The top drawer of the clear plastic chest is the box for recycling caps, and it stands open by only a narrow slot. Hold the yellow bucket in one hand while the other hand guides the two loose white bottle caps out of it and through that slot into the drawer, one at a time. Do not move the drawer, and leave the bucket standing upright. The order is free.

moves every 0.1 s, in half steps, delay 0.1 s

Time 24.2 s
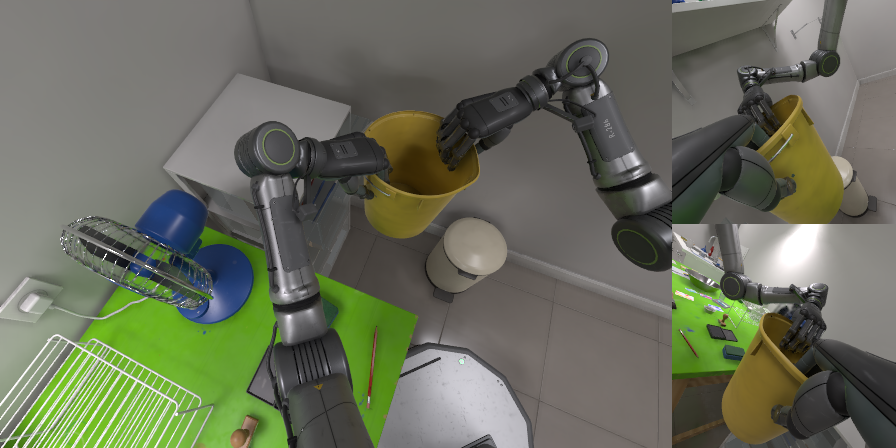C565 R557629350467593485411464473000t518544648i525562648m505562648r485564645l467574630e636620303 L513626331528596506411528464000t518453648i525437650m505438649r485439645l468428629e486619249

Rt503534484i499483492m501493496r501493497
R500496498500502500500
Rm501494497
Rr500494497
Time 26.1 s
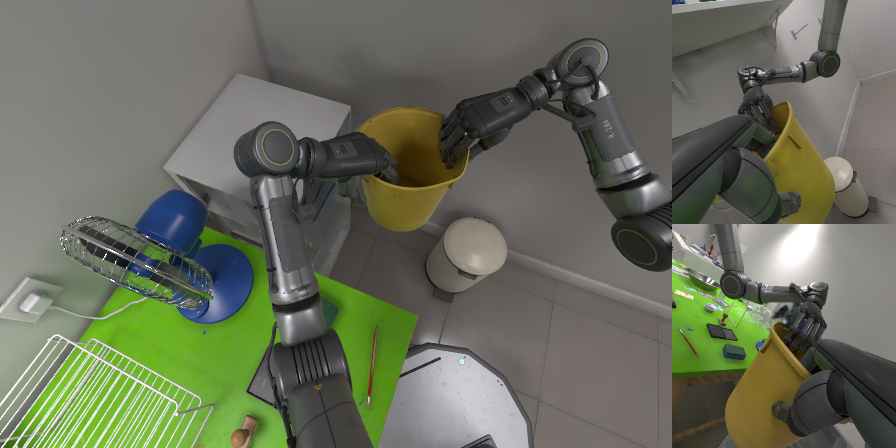C565 R557629350467593485411464473000t519548647i519564649m505561647r485561643l469569629e636621303 L513626331528596506411528464036t518472648i525418649m505418649r485419645l467408630e486619249

L500496498
R500496498500500504500t500531486i504479491 L500478498498500504500t500503500i500496500m500497500r500496500l500498500
R500496498498500508500 L502456500498500510500t500507500i500493500m500493500r500493500l500494500
R502496498498500510500 L502424500496500512500
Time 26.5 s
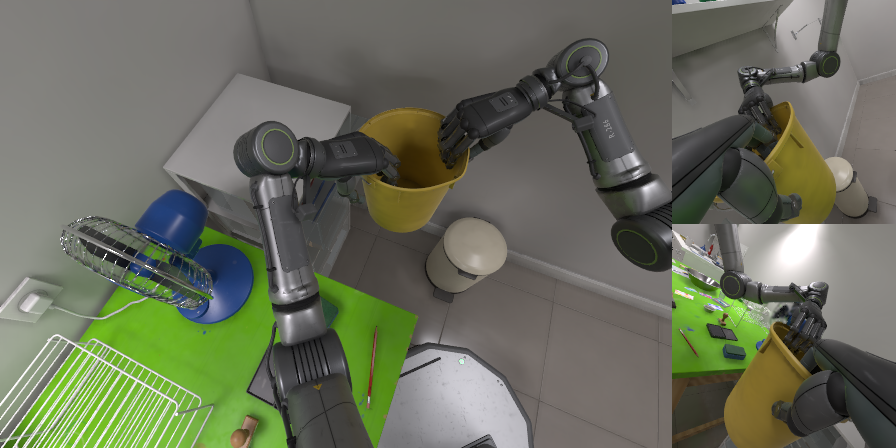C565 R557629350467593485411464473000t519548647i519564649m505561647r485561644l468571629e636621302 L513625331528596505411528464041t518474648i525415649m505414649r485414644l467406630e486618250

R504498498498500512500 L500400502496500510500l500498500
R504498498498500512500 L498380502l500501500
R502498498498500510500 L496374502l500502500
R502498498498500508500 L496384500l500503500
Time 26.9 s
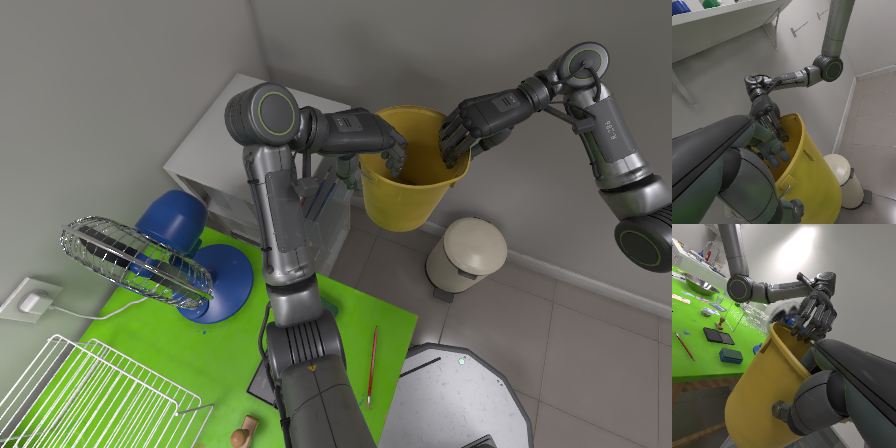C565 R557629350462591484413459474000t519548647i520564649m505561648r485561644l468571629e638621302 L513610332522597504409522464054t518480648i525409649m505408649r485408644l467401630e483612257

Rt499530485i504478489r500498499 L496402498
L498436498l500502500
hold
hold
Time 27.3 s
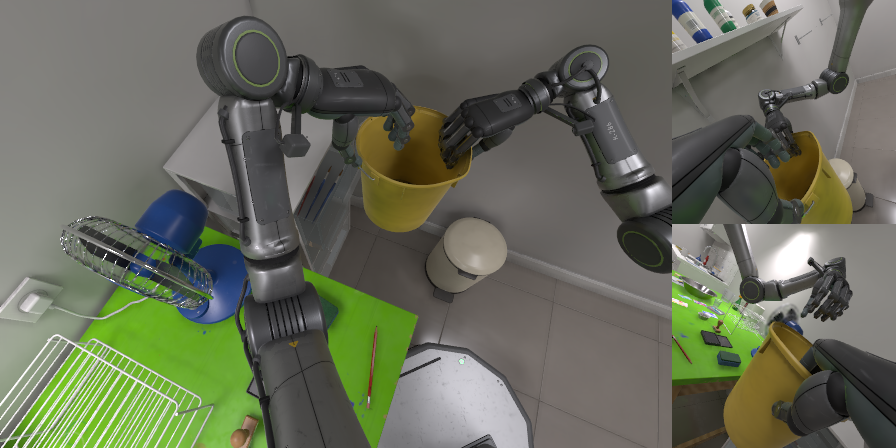C565 R557629350459590483414456474000t519548647i521564648m505561648r485562644l468571629e639621302 L512593332522598503409521463054t518480648i525409649m505408649r485408644l467404630e477603265

hold
hold
Rt498530486i502478490r501497499
R498496496
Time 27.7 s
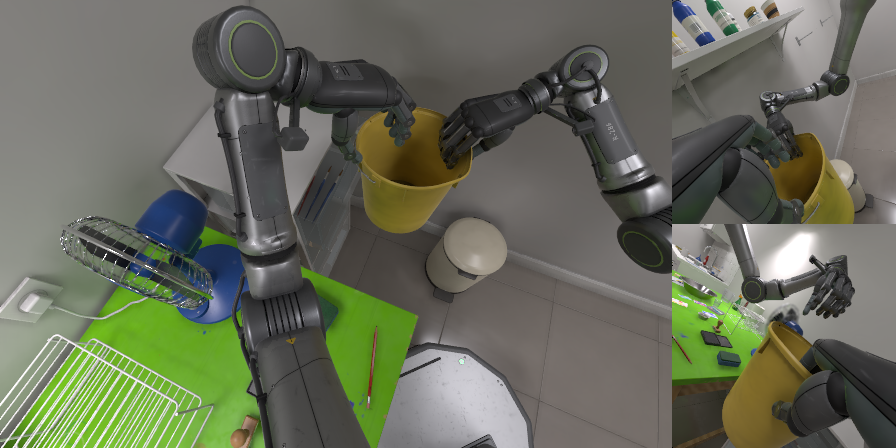C565 R557629350459590483414456474000t519548647i521564648m505561648r485562644l468571629e639621302 L512592332522598503409522464054t518480648i525409649m505408649r485408644l467405630e477603265

R498494496
Rt496531485i498480491
hold
hold
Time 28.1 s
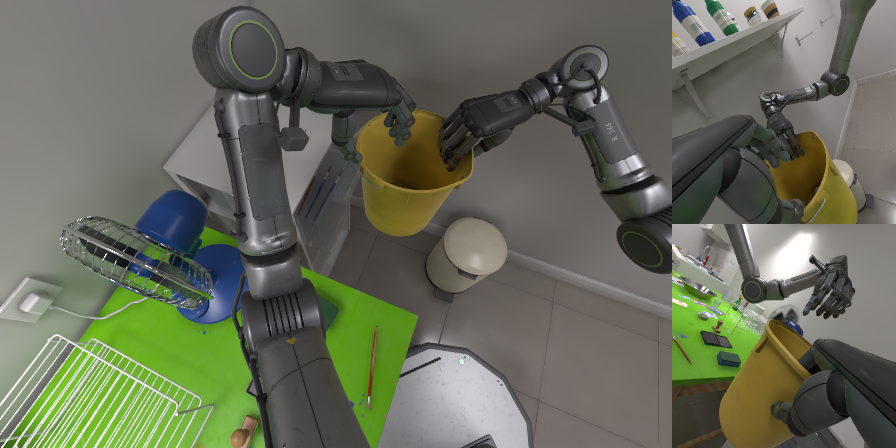C565 R557629350459590483414456474000t520547647i526564649m506561648r485563645l468572629e639621302 L512592332522598503409522464054t518480648i525409649m505408649r485408644l467405630e477603265

hold
Lt500504501i499495502m500505498r500501500
Rt495531486 Lt500513502i497484502m501524485r500515495l502508499
Lt500524501i495479501m501533466r502539472l505531490
Lt500526498i494475497m502531451r503541449l508547465
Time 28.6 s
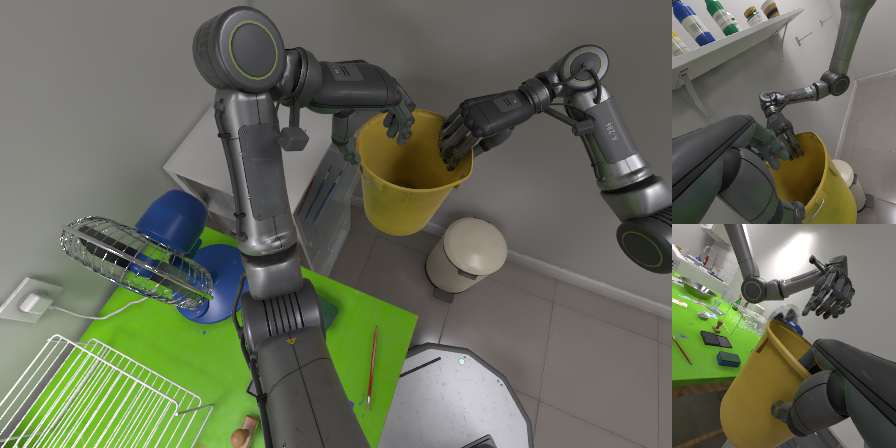C565 R557629350459590483414456474000t520547647i525564649m506562648r485563645l468571629e639621302 L512592332522597503409522464057t518483649i525405650m505412647r485409644l467405630e477603265

Lt500518497m501515459r504524446l505535451
Rt494531485l500499500 Lr502505465l503514459
Lm501501493r500500486l501502480
Lm500500497r500499496l501500494
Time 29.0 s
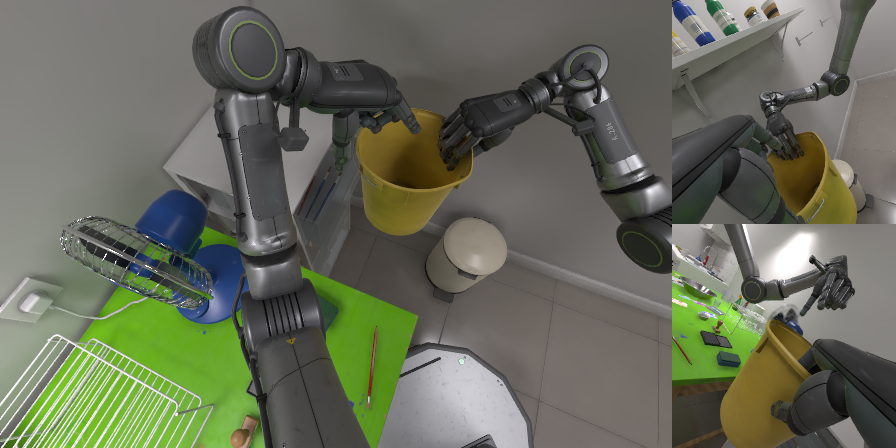C565 R557629350459590483414456474000t520547647i525564649m506562648r485563645l468571629e639621302 L512592332522597503409522463081t518511648i519377648m507448593r488453587l474454586e477603265

R500498496502502500500 L502498498t500496501i499501501m500500498l500499494
R502502496508506500500 L506500504500498498500t500493501i499505501
R504510494514510498500 L512502512500494496500t500490501i500508501
R506518490518520496500 L519506524500490496500t500490500i500508500
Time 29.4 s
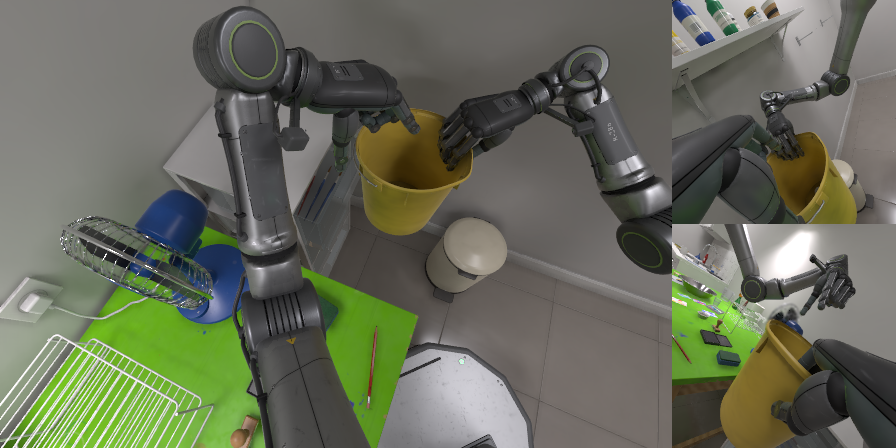C565 R557629350460590484414457474000t520547647i525564649m506562648r485563645l468571630e639622301 L512592332522597503409522463079t518510648i518379649m507448589r489452579l474454572e477603265

R506524488516530496500t493530485 L527510535498486496500t500490500i500506499
R508526484512538498500 L531514541494484498500t500490500
R508526484506542500500 L533518541490482500500t500490500i500504499
R508526484502544502500 L531520539488482504500t500490500i500507500
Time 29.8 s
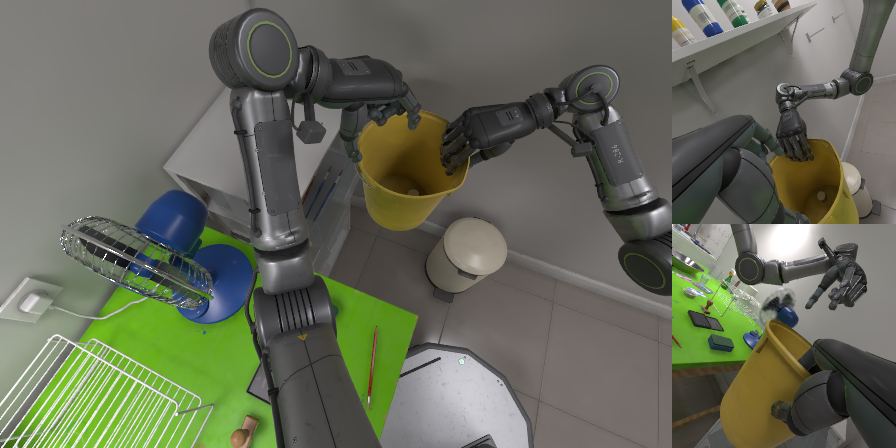C565 R558634349461592499409462484000t520547647i525564649m506562648r485563645l468571630e641627292 L516594338524597503413523457057t518495648i518392650m507448589r489452579l474453571e482603267

R508526486500546502500 L531522537488484506500t500491500i500509500
R508526486500544502500 L529522535488486508500t500491500i500510500
R508524486502544502500 L529524535486486510500t500491500i500510500
R508524488502544502500 L529526533484486512500t500491500i500510500
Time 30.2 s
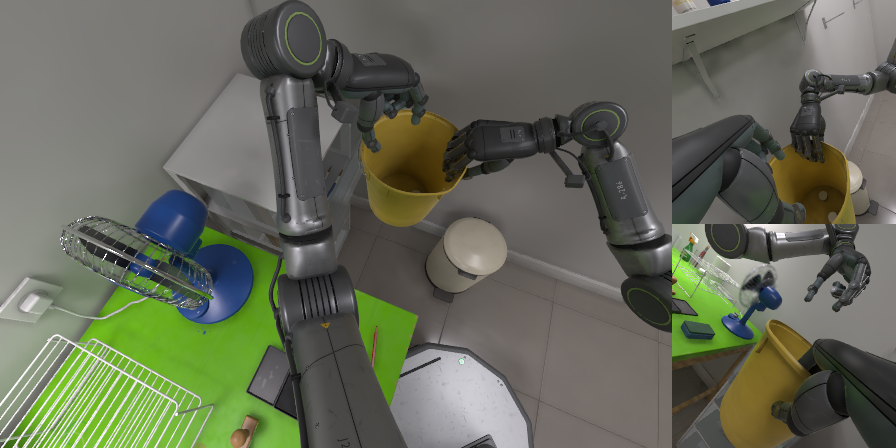C565 R559639347463592509408462509000t520547647i525564649m506562648r485563645l468572630e641633277 L521598345522598497417517447040t518483648i518402650m507448589r489452579l474453571e490602271

R506526490502546502500 L529530533482486512500t500498500i500510500
R502528496502544498500t492530486r501495498l500498500 L533536533480486514500t500497500i500506500
R494528498504542496500 L535544535478486516500t500497499i500504499
R484522504514528490500 L537550535476486517500t501486497i501513497m500500497r500500497l501500498
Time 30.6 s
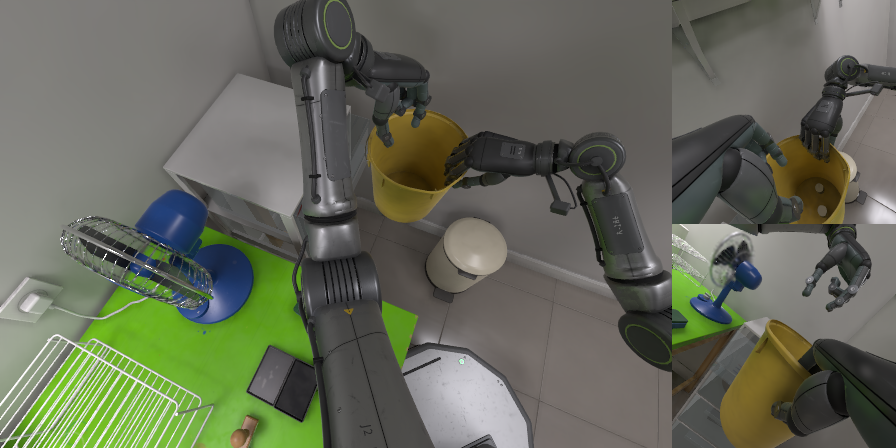C565 R560643347465592518413462530000t520547647i525564649m506562648r485563645l468572630e637638263 L525602350517598489420507440028t518477648i518413650m507448588r489452579l474453571e498600275

R478516508522514484500 L539556533476486517500t500499500i500501500m500499500r499500500l501500500
R480506508520504486500 L539566533478488518500t500497500i500504500m500499500r499500500
Rm500495497l501497499 L541574533482488518500t499505501i499495501m500500502r500500501
R498498498 L537578531486490516500
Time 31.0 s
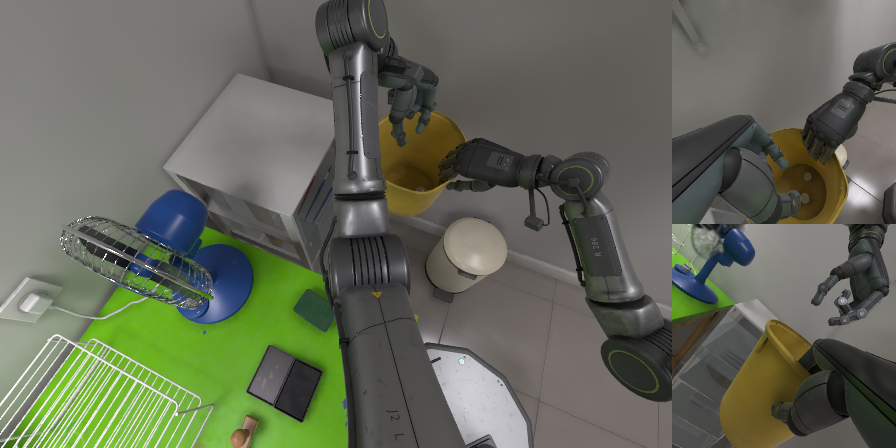C565 R558647349476592530416465540000t519547647i525564649m506562648r486563645l468571630e626638254 L532613356508596474426488433020t518470648i518418649m507448587r488452578l475454570e507595280

L532572523490490514500t500503500
L520548512494494510500
Rt491530485m500495498l500499499 L508522504
hold
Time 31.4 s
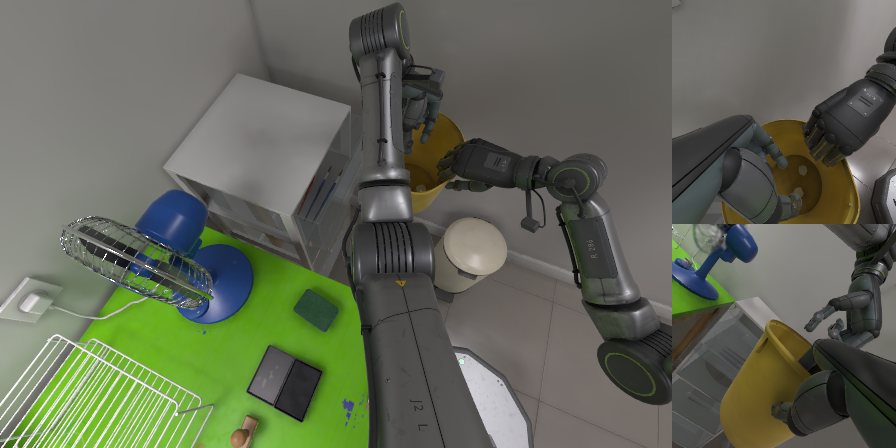C565 R558648349477592532415465540000t520547647i525564649m505562648r486563645l469571630e624638253 L537625360503594466431477431023t518473648i518416649m507448588r488452578l475454571e514592283

hold
hold
R496492498502498502500 L500514498504500498500
R492486500 L502534500504500496500
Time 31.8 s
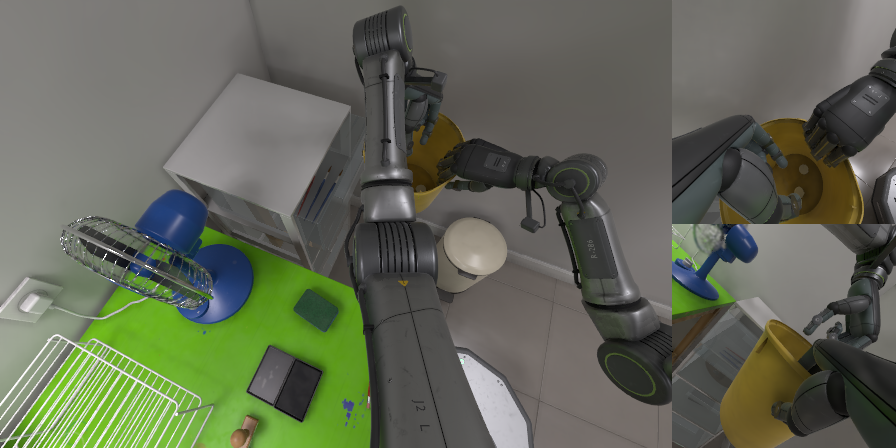C565 R558648349477592532415465540000t519547647i525564649m505562648r486563645l469571629e625638253 L538626361501594466432476431023t518473648i518416649m507448588r488452578l475454571e514592283

R490482500 L504562502508498492500
R488480500500498500500 L508578502510498490500
R488480500 L510592502510498490500
R490480500 L514596502510498488500
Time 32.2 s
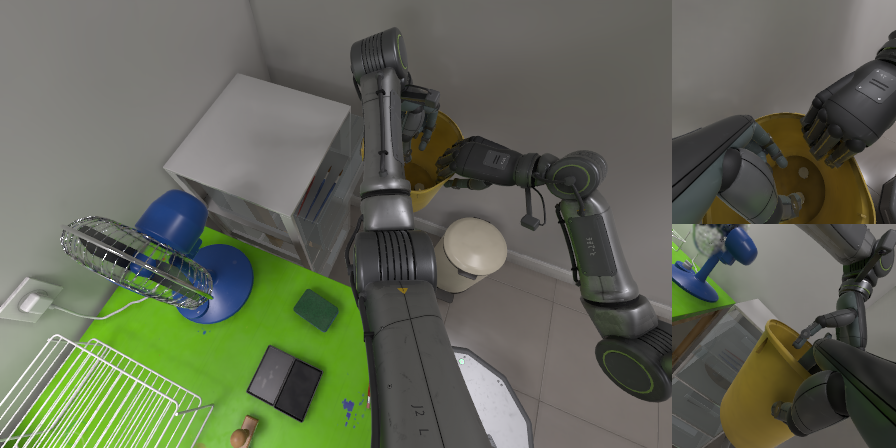C565 R557646349476592531415465539000t519547647i525564649m505562648r486563645l469571629e624638254 L539635362505595469432480430024t518473648i518416649m507448588r488452578l475454571e515596280

R494484500502498500500 L516602502510498490500
L520602504512500490500
R498494498 L524598504512500492500
Rt490530486l500499500 L528588507512500494500
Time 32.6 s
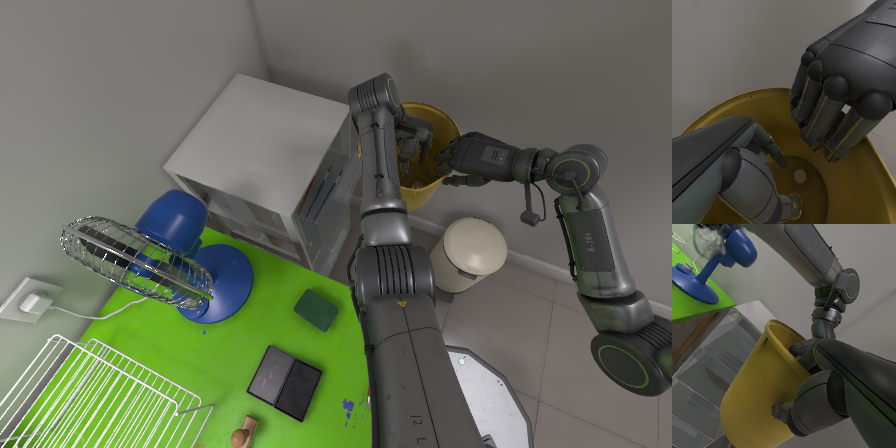C565 R555643349477592531414466538000t519547647i525564649m505562648r486563645l469571629e622637256 L542652363511596474431488429024t518473648i518416649m507448588r488452578l475454571e515600277

L528572507514500496500
L526556507514500498500
L518532502
hold
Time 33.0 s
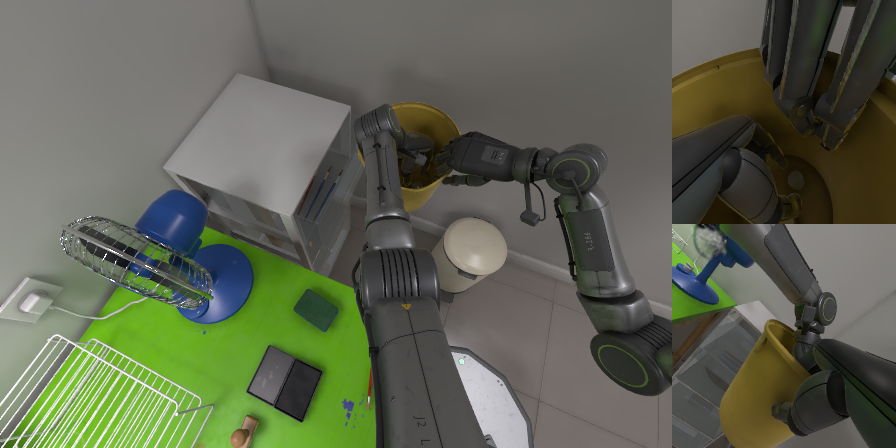C565 R555643350477592531414466538000t519547648i525564649m505562648r486563645l468572629e622637256 L546666365513597480430495428024t518473648i518416649m507448588r488452578l475454571e517601276

hold
hold
L502506498
L506514498500500498500
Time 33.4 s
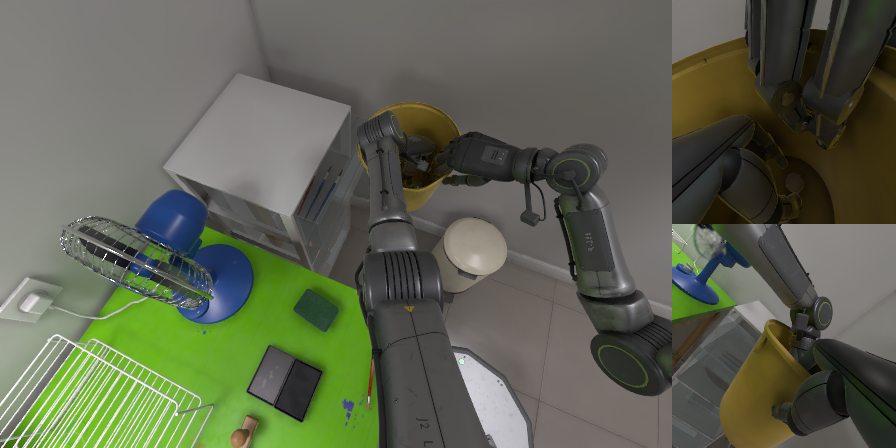C565 R555643349477592531414466538000t519547648i525564649m505562648r486563645l468572629e622637256 L547668365513597482430496428024t518473648i518416649m507448588r488452578l475454571e518602276

L506524498
L504528498
L502526500
L502520498t500498500i500501500
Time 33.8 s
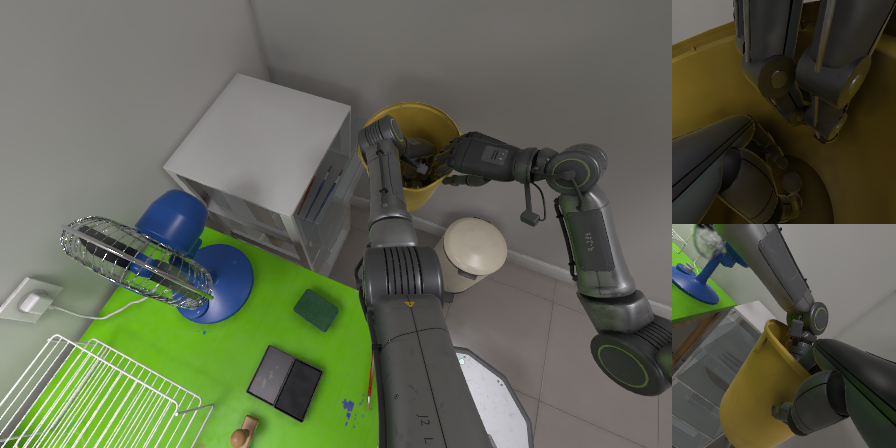C565 R555644349477592531414466538000t519547648i525564649m505562648r486563645l468572629e622637256 L548672366514597482430497428024t518473648i518416649m507448588r488452578l475454571e518599277

L500512496t500497500i500503500m500500499
L500504496t501493499i501507499m500500497r500500498l500500498
Lt501488498i501511498m500500496r500500496l500500497
R500494496502500502500 Lt500501500i499498500m500500501r500500501l500500501
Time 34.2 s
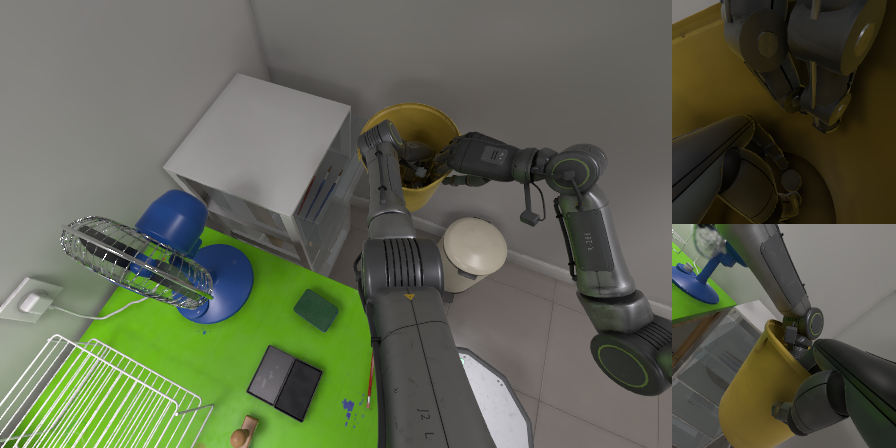C565 R555644350477592531414466538000t519547648i525564649m505562648r486563645l468572629e622637256 L549675366514597482430497428020t518471648i518418649m507448588r488452578l475454570e517597279

Lt499505501
Lt499503501i499497501
Lt500495500i500505500m500500499r500500499l500500499
Lt501488498i501510498m500500496r500500496l501500497
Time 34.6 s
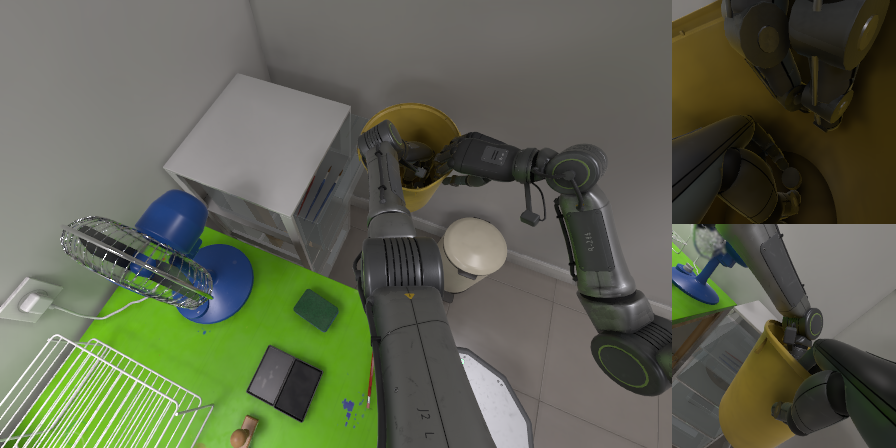C565 R555644349477592531414466538000t519547648i525564649m505562648r486563645l469572629e622637256 L548675366514597482430497428018t518470648i518420648m507449588r488452579l475454571e517597279

Lt501487497i501512497
Lt501491498i501509498m500500496r500500496l501499497
R500496498 Lt500496499i500504499m500500496r500500497l501499497
Lt500498500i501502500m500500496r500500497l501499497
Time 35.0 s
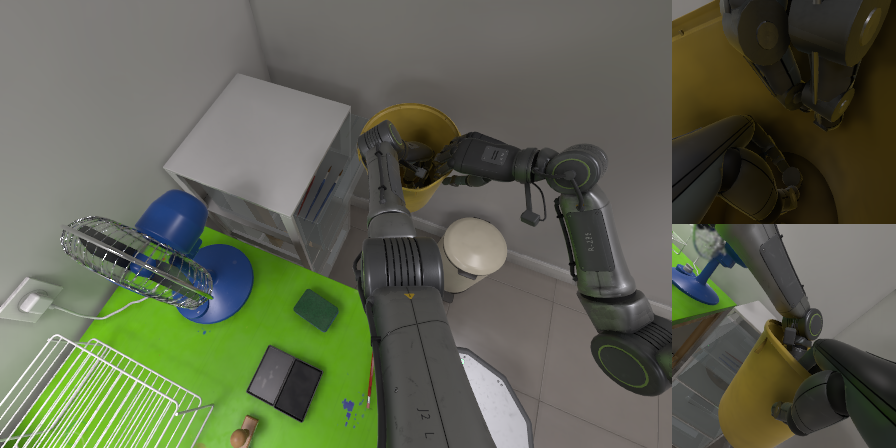C565 R555644349477592530414466538000t519547648i525564649m505562648r486563645l468572630e622637256 L548675366514597482430497428010t518464647i518425648m508448583r488452575l475453567e517597279

Lm500500496r500500497l500500497
Lt500496499i500503499m500499497r500499497l500499498
Rt490530485i498481491l499498499 Lt500495499i500504499l500499498
Lr499498499l500499499
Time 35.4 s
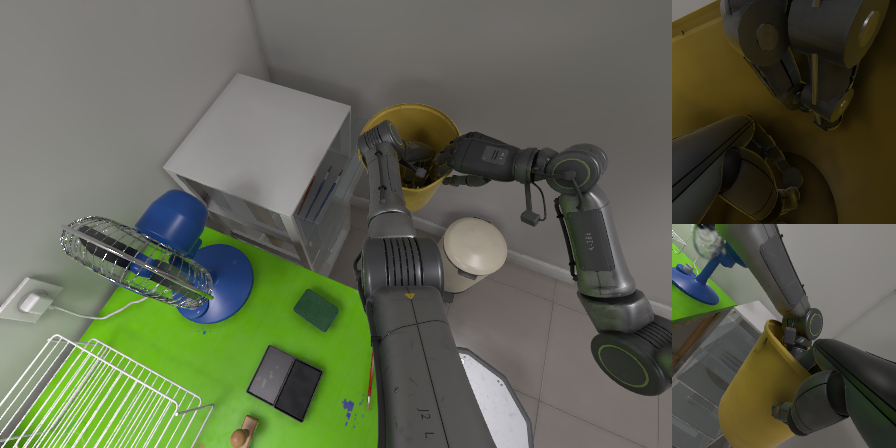C565 R555644349477592530414466538000t519547648i525564649m505562648r486563645l469572630e622637256 L548675366514597482430497428011t518465648i519425648m508448578r489452571l475452564e517597279

Lr499498499
Rt491529486i502478490l500498500 L500494494
L500482494
L498464492
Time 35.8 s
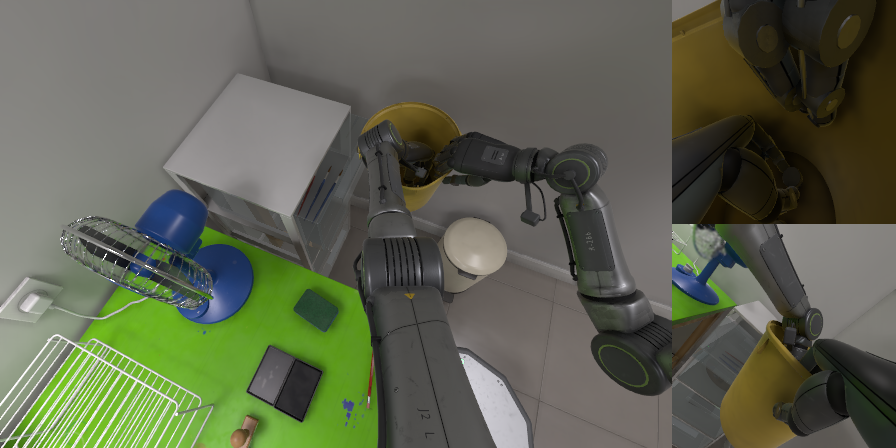C565 R555644349476592530414466538000t517547647i521564649m505562648r486563645l467572629e622637256 L549675366514597482430497428011t518465647i518424648m508447578r488450569l474451563e517597279

L488444490498500500500
L474428485494500500500
L464414483490502502500t501495499i501506499r500500499
L460398483488504506500t501493498i501507498m500499499l500499499
